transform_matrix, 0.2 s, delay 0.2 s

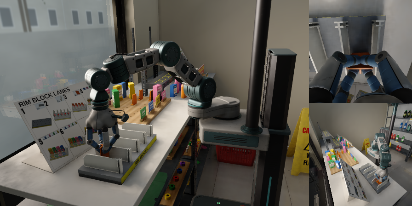R 457 513 964, 2 -1 -100, 74 67 1, 3, tips 0 -10 156, 11 0 156, 0 12 156, -13 0 156. Base. Camera 5 1202 1395, 32 -89 -31, -94 -33 -4
matrix: -0.672 0.740 0.022 0.457 0.740 0.673 -0.009 0.513 -0.022 0.010 -1.000 0.964; gripper: 0.003; thumb: 0.000 -0.010 0.156; index: 0.011 0.000 0.156; middle: 0.000 0.012 0.156; ring: -0.013 0.000 0.156
base: 0.000 0.000 0.000

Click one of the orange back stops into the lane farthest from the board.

matrix: -0.672 0.740 0.022 0.458 0.740 0.673 -0.009 0.513 -0.021 0.010 -1.000 0.954; gripper: 0.000; thumb: -0.001 0.014 0.140; index: -0.023 0.000 0.130; middle: -0.003 -0.027 0.123; ring: 0.026 0.000 0.123
